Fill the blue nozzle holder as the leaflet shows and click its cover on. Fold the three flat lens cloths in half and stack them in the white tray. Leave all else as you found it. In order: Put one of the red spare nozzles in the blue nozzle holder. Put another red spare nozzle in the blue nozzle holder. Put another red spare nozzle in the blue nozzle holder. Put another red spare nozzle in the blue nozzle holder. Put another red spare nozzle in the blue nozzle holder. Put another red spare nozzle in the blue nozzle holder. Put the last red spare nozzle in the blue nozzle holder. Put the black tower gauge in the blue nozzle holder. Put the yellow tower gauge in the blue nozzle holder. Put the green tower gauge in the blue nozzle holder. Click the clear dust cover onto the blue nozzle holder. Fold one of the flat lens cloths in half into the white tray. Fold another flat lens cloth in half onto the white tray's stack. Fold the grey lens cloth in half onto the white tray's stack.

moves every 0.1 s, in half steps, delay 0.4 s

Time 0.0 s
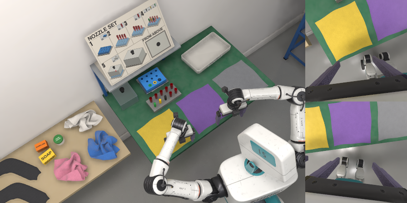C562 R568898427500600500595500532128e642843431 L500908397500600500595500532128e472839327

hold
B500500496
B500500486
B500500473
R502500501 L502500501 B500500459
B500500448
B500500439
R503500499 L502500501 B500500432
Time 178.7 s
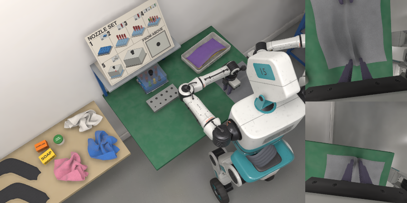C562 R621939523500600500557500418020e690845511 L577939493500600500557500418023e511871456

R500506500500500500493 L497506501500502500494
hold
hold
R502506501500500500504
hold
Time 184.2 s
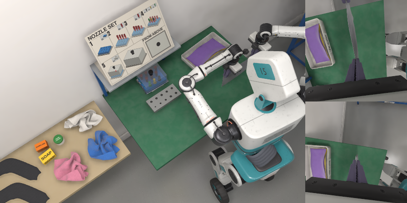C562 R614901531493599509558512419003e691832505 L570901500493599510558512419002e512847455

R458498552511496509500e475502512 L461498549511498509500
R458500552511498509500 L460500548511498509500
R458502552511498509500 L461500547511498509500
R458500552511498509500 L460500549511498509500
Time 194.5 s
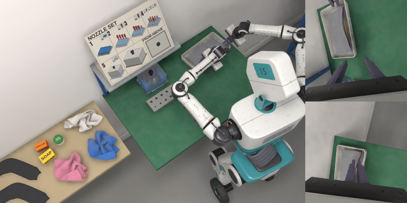C562 R578916569475592531558540429007e662843517 L542908516480594526557533425079e499851446

R480514498496500498500 L464490428493500496500e458496443
R480514498497500496503 L462492429491500495506e459504441
R479514497497500496503 L459492429493500496500e463504439
R479514497495500497493 L459492429493500496506
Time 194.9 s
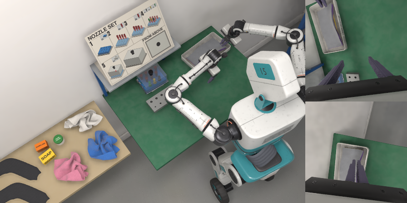C562 R574918570477593528559536428007e656844517 L539904502486597519557524421096e493850439

R480514498496500498500 L462490429493500496500
R480516498497500496500 L463490430493500496506
R480516498497500496500 L463490430493500496500
R479512497496500498500 L462492431493498496505
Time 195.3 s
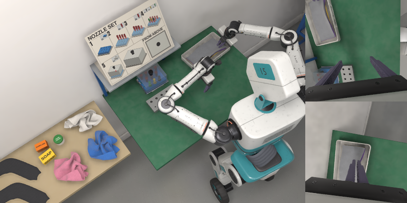C562 R569921569480595525560532427007e648847517 L529901484490598515557518420114e482851422

R480512498496500498500 L464492437493498496500
R485512498497500496500 L470494447495500497503
R489510499 L478496458496500500500
R491506500498500499500 L485498473496500500500
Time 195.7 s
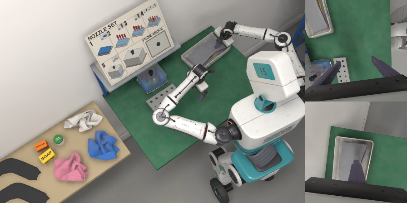C562 R565924569482596522561529426000e641850516 L521899469493599511558513419125e476852407

L495498488
hold
L500500500
hold
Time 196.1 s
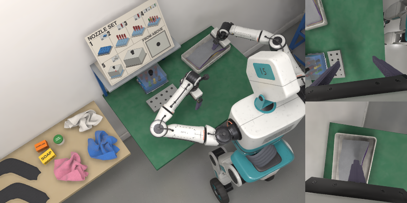C562 R562927568484597520561526425000e635852515 L515898458495600508558510419128e474854397

R503504499
R504512497
R505518496
R505520491
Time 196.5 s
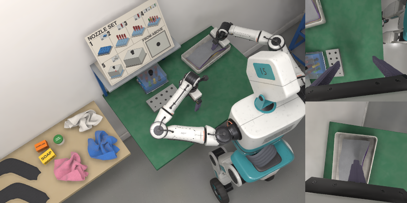C562 R561927568484597520561526425000e635853515 L515898457495600507558509419128e474854397

R509520489
R511520488
R511520488e514494503
R509516487
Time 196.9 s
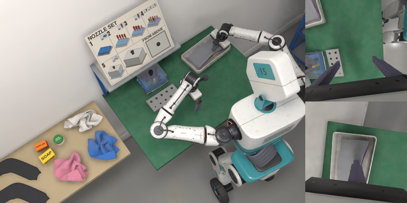C562 R562930567484597520561526425000e636853515 L515898457495600507558508419128e474854397

R508514490
R506516494
R504510497
hold
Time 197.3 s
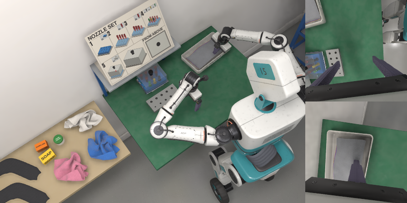C562 R564934564484597520561526425000e640852516 L515898457495600507558509419128e474854397

hold
hold
R498496499
R498492499
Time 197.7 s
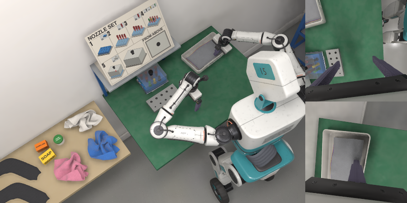C562 R565936564484597520561526425000e641853517 L515898457495600507558508419128e474854397

R500486500
R500484500
R500478500
R502474501
R504466500
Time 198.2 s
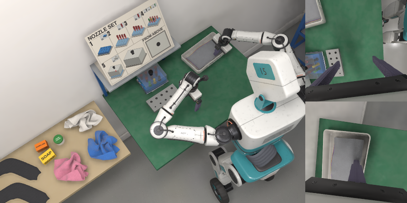C562 R565935563484597520561526425000e641853517 L515898457495600507558508419128e474854397

R508456498
R514446496
R518440496
R524444497
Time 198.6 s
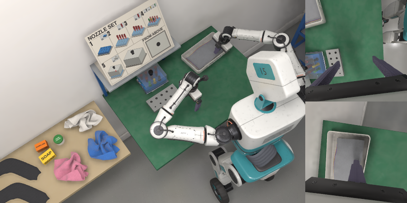C562 R566929564484597520561526425000e642850516 L515898457495600507558508419128e474854397

R526452498
R516472500
R507490499
hold
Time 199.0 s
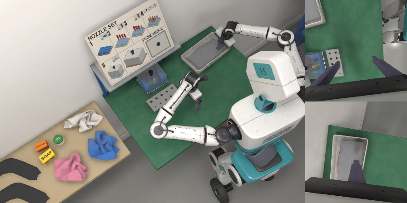C562 R569917563484597520561526425000e647843516 L515898457495600507558508419128e474854397

hold
R509496491500500500510
R521492479498502499525
R534488468496502498500
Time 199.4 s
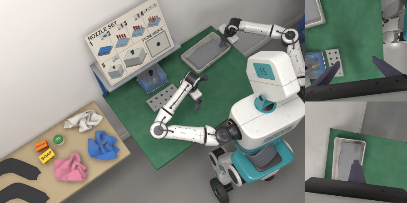C562 R572913563484597520561526425000e650841516 L515898457495600507558508419128e474854397

R542486461496502495540
R547482455494502494532e546474491
R552480451493502496530e549474490
R553478449493502496500
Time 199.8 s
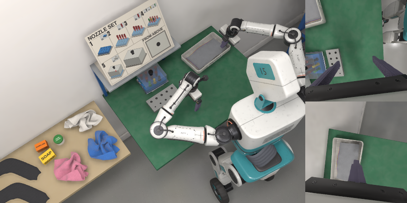C562 R576911559484597519561525425012e655839515 L515898457495600507558508419128e474854397

R555480450494502494519
R553480449492502493500
R553480449492504493520
R553478449493504496500
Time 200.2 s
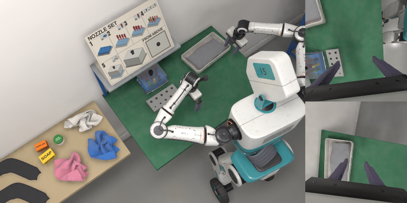C562 R587907548487598516560520423064e666834513 L515898457495600507558508419128e474854397

R553480449493502496516
R551482453494502494500e540488481
R544482458494502494509e535488483
R535486465e527494488
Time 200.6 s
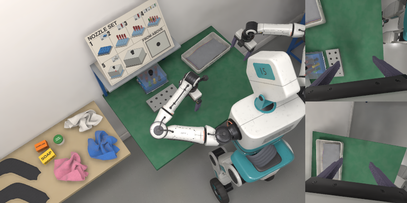C562 R597903539491599512559515421103e674832511 L515898457495600507558508419128e474854397

R525490475495500497500
R516496488
R504498497
hold
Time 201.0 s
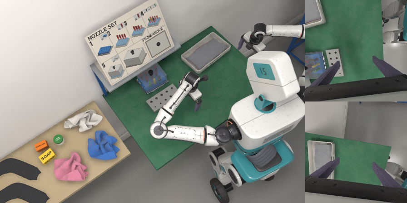C562 R607899529494599509558511420128e684830507 L515898457495600507558508419128e474854397

hold
hold
hold
hold
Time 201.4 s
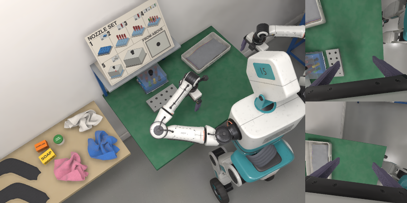C562 R610898526495600507559509419128e687830506 L515898457495600507558508419128e474854397

hold
hold
hold
hold
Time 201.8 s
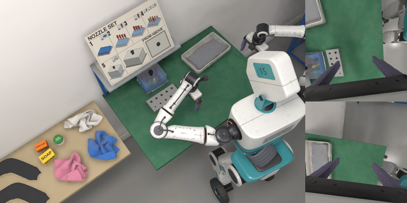C562 R610898526495600507559509419128e687830506 L515898457495600507558508419128e474854397

hold
hold
hold
hold
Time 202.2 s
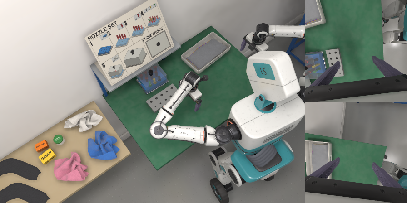C562 R610898526495600507559509419128e687830506 L515898457495600507558508419128e474854397

done
